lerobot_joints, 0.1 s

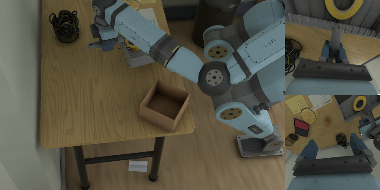R joints 89 12 -83 78 -93 96 -115, 650 0 299, 0 0 -100, 0 100 0, 94. L joints 56 21 -55 73 53 -99 60, 701 179 95, 0 0 -100, -34 94 1, 20. Torso joints 215. Camera 634 1045 1011, -5 -58 -81, -100 1 5
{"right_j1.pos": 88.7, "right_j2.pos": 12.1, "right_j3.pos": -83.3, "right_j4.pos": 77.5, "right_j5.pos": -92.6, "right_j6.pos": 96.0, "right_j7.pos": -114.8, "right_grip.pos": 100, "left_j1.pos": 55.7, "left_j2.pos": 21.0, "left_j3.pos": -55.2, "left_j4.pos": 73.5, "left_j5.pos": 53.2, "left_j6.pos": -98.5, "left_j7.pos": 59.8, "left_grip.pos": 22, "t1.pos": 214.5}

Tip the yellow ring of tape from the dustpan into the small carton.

{"right_j1.pos": 88.7, "right_j2.pos": 12.1, "right_j3.pos": -83.3, "right_j4.pos": 77.6, "right_j5.pos": -92.7, "right_j6.pos": 96.0, "right_j7.pos": -114.7, "right_grip.pos": 100, "left_j1.pos": 56.4, "left_j2.pos": 22.0, "left_j3.pos": -55.0, "left_j4.pos": 74.1, "left_j5.pos": 54.4, "left_j6.pos": -99.1, "left_j7.pos": 56.2, "left_grip.pos": 14, "t1.pos": 214.6}
